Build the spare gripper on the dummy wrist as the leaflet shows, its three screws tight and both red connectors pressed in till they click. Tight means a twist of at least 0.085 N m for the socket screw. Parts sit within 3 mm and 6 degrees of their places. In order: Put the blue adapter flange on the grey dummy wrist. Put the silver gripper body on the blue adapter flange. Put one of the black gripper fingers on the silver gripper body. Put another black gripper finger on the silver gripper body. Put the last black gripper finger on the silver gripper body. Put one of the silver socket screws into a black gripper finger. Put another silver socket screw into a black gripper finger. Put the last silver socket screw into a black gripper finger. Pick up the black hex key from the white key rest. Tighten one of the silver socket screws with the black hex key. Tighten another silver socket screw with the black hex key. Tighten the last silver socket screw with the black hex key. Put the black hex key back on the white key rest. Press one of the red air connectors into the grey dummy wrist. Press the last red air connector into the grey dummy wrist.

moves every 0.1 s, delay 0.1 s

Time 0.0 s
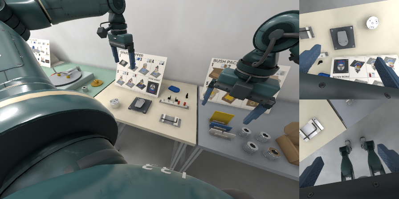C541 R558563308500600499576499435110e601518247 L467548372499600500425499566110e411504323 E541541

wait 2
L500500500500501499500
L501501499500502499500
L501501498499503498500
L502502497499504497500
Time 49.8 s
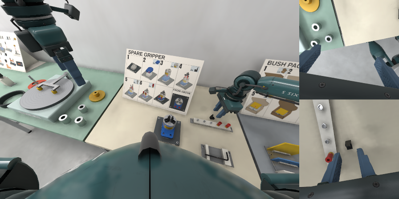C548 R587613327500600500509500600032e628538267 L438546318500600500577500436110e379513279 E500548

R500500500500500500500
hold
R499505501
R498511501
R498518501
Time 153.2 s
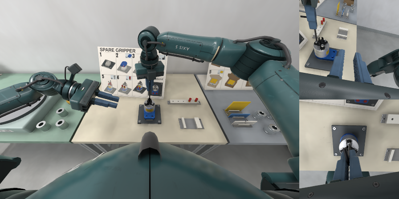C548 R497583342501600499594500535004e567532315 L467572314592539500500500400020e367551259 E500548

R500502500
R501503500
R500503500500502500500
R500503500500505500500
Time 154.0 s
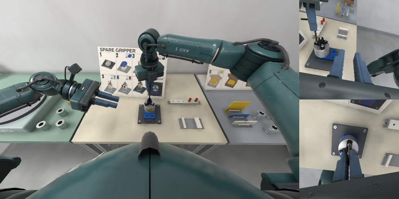C548 R497585342500600499597500526004e567533315 L467572314592539500500500400020e367551259 E500548

R502500500500560500500
R502500500500560500500
R501500499500560500500
R501500499500561500500
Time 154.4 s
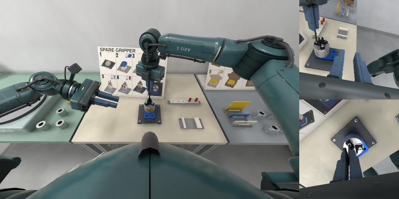C548 R498585342500600499583499444004e568532315 L467572314592539500500500400020e367551259 E500548

R501500499500561500500
R501500499500561500500e502494499
R500500499500560500500
R500500499500560500500
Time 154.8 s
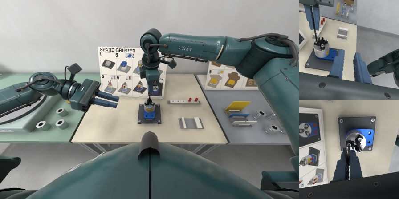C548 R498585342499600499510499400004e569530315 L467572314592539500500500400020e367551259 E500548

R499500498500561500500
R499500499500561500500
R498500499500560500500
R498500499500560500500
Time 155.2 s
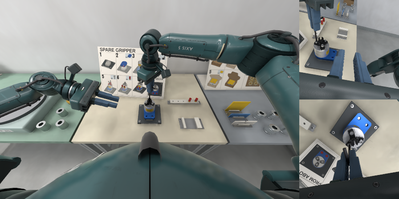C548 R498585341500600500430500429004e569529314 L467572314592539500500500400020e367551259 E500548

R498500499501561500500
R498500500501561500500e497491499
R498500500500561500500
R498500501500561500500
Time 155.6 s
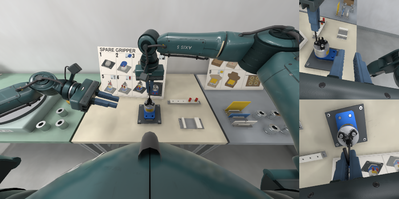C548 R498585341501600501400501508004e568526314 L467572314592539500500500400020e367551259 E500548

R498500501500560500500
R498500501500561501500
R499500501500561501500
R499500501500560500500
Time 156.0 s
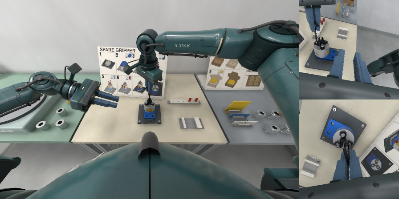C548 R497585341502600500443501582004e566524314 L467572314592539500500500400020e367551259 E500548

R499500501500557500500
R499500501500537500500
R499500501500515500500
hold
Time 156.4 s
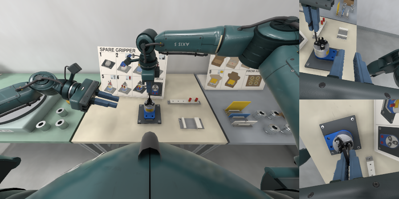C548 R497585342502600500503500600004e565522314 L467572314592539500500500400020e367551259 E500548

R500500500
R500500500500499500500
R500500500500491500500
R500500499500483500500
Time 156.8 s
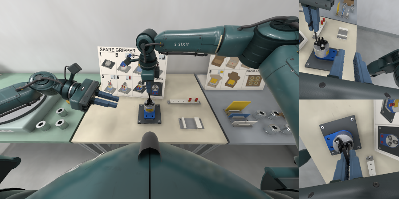C548 R497585342502600500501500600004e565522314 L467572314592539500500500400020e367551259 E500548

R500499499500486500500
R500498500
R500497500
R500496500
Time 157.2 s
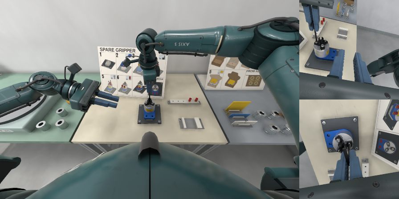C548 R497585342502600500486500599004e566522314 L467572314592539500500500400020e367551259 E500548

R500495500
R500493500
R500488500
R500485500500499500500
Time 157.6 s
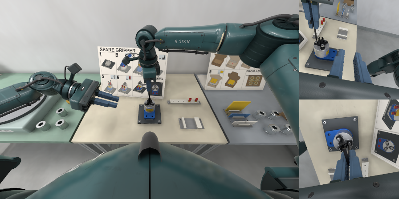C548 R497582341502600500486500599004e566521314 L467572314592539500500500400020e367551259 E500548

R500485500500492500500
R500487499499482500500
R499492499499468500500
R499497498499456500500
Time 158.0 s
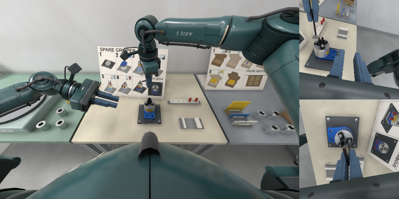C548 R497576341502600500469501595004e566519313 L467572314592539500500500400020e367551259 E500548

R499500498500450500500
R499500497500448500500
R499499498499447500500
R499500498499446500500
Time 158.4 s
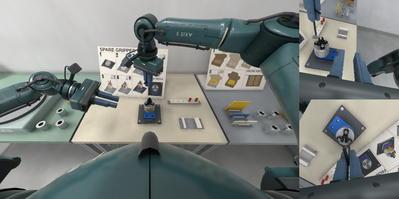C548 R496576340502600500414502551004e566521314 L467572314592539500500500400020e367551259 E500548

R498501498499446500500
R499500498500446501500
R499500498500446501500
R499500497499446500500
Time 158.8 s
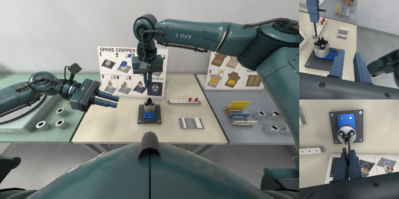C548 R496576340501600500403501475004e566524314 L467572314592539500500500400020e367551259 E500548

R499500497499446500500
R498500498500446500500e500501500
R499500498500446501500
R499500498499446500500
